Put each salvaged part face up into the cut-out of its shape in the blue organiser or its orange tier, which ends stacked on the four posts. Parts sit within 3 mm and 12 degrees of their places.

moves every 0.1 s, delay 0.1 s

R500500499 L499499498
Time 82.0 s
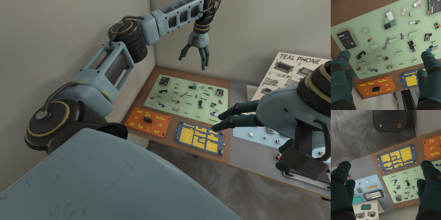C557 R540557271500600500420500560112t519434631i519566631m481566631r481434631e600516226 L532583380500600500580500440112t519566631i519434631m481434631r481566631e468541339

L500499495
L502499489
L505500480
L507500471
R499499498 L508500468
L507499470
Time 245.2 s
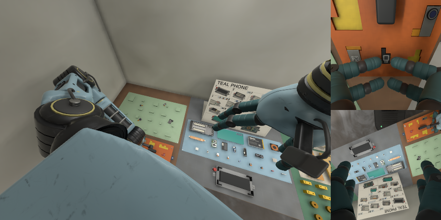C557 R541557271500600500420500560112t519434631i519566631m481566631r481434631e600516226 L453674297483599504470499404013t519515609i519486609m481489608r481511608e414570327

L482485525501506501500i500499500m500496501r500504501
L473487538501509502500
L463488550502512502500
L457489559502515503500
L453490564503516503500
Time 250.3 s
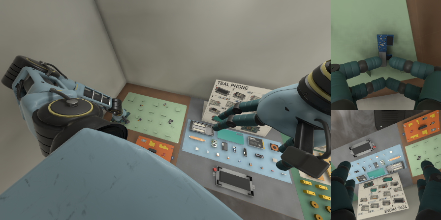C557 R541557271500600500420500560112t519434631i519566631m481566631r481434631e601516226 L417675347480597517435500424008t519512609i519487610m481493608r481507608e398555316

L505496496500495500500
L510494492500488500500
L520493487500477500500
L529493482500466500500
L538494477500455500500
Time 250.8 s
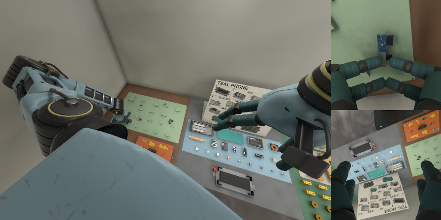C557 R541557271500600500420500560112t519434631i519566631m481566631r481434631e601516226 L420674345478597514447500415008t519512609i519487610m481493608r481507608e398555317

L545494473500447501500t500497498i500505497m500502499r500498499
L549494469500442501500t500497499i500503498m500503498r500497498
L549493469500441501500t500497502i500503502m500503502r500497502
L537494476500455500500t500497502
Lt500497501i500503502m500502501r500498501
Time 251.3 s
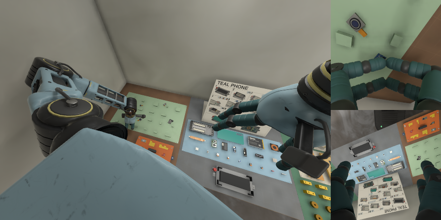C557 R541557271500600500420500560112t519434631i519566631m481566631r481434631e601516226 L437672334474596497514500401000t519507608i519493608m481494609r481506609e404559322

L509498493t500499499i500501499m500502498r500498498
L502500497499496500500t500497498i500504497m500505496r500495496
L501500498t500498498i500503498m500504497r500496497
hold
Li500502499
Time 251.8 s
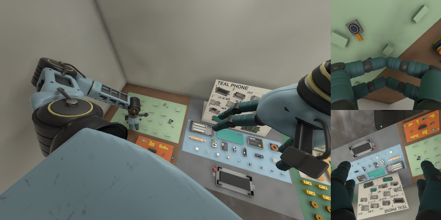C557 R540557271500600500420500560112t519434631i519566631m481566631r481434631e601516226 L441671332475596492530500405000t519506609i519493609m481494610r481506610e406560324

Lm500503498r500497498
L496496500501500498500t500501499i500500499m500501498r500499498
L490490503502500496500t500506500i500494500m500494499r500506499
L479482508503500492500t500511500i500490500m500489499r500511499
L469475513504500488500t500511501i500489501m500488500r500512500
L462473516505500485500t500507500
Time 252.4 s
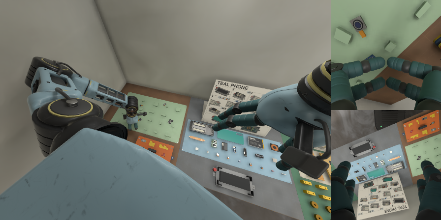C557 R540557271500600500420500560112t519434631i519566631m481566631r481434631e600516226 L438669333478597493530500405005t519511609i519489609m481490609r481510609e403558321

L459474517506500484500i500496500m500496500r500504500
L463480515506500486500
L470485512505500489500
L481491508503500493500
hold
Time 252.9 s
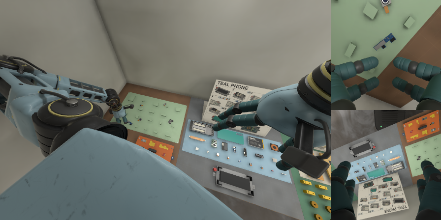C557 R541557271500600500420500560112t519434631i519566631m481566631r481434631e601516226 L425661339497600499530500405020t519518609i519482609m481482609r481518609e392546308

hold
hold
L499499499
hold
hold
L501500499500506502500
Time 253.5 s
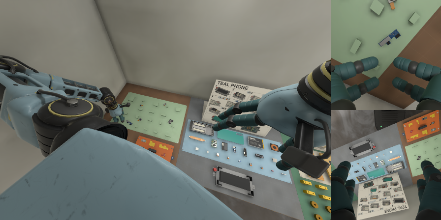C557 R541557271500600500420500560112t519434631i519566631m481566631r481434631e601516226 L422660341500600500530500405020t519518609i519482609m481482609r481518609e391544305

L502501500499513504500
L504502501499524507500
L506504503499534510500
L507508503500543513500
L509511504501548514500
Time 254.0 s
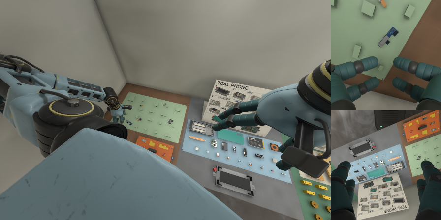C557 R541557271500600500420500560112t519434631i519566631m481566631r481434631e601516226 L423661341492600500505500400020t519518609i519482609m481482609r481518609e392546308

L508513503503547514500
L507512503504541512500
L505511501504531509500
L504510500503521506500
L503507499502512503500
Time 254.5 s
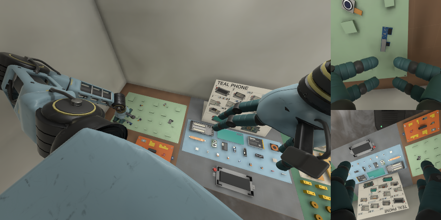C557 R541557271500600500420500560112t519434631i519566631m481566631r481434631e601516226 L425665343479597511452500412020t519518609i519482609m481482609r481518609e396551314

hold
hold
L500500499
hold
hold
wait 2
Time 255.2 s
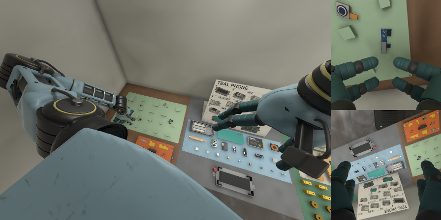C557 R541557271500600500420500560112t519434631i519566631m481566631r481434631e601516226 L426667343479597514445500416020t519518609i519482609m481482609r481518609e397552315

L499505499
L498510500
L496518501
L495523502
L495524502
L496522502
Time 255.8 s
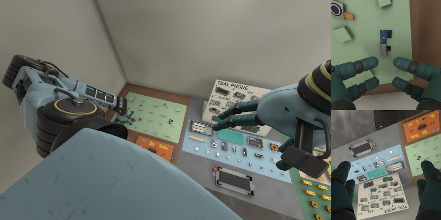C557 R541557271500600500420500560112t519434631i519566631m481566631r481434631e601516226 L425672344478597514446500416020t519518609i519482609m481482609r481518609e399555317

L497516501
L498511500t500495500i500505500m500505500r500495500
L499507499
L499504499t500495500i500505500
Lt500495500i500505500m500505500r500495500
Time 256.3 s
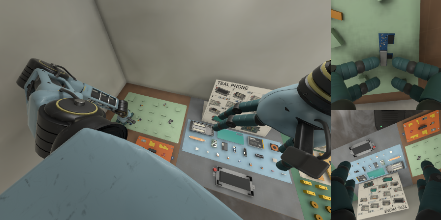C557 R541557271500600500420500560112t519434631i519566631m481566631r481434631e601516226 L424678345479597514445500416014t519515609i519485609m481485609r481515609e401559320

Lt500495500i500505500m500505500r500495500
Lt500499500i500500501m500505500r500495500
Lt500500499m500505500r500495500
Li500500499m500505500r500495500
Lm500505500r500495500
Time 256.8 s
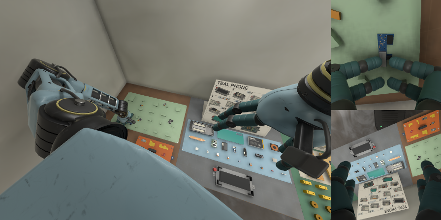C557 R541557271500600500420500560112t519434631i519566631m481566631r481434631e601516226 L423679345479597514445500416009t519512610i519487610m481491609r481509609e401559320

Lt500497498i500503498m500501498r500499498
Lt500496498i500505498m500502497r500498497
L500498498
L500495499t500496498i500506497m500503497r500497497
L500491499
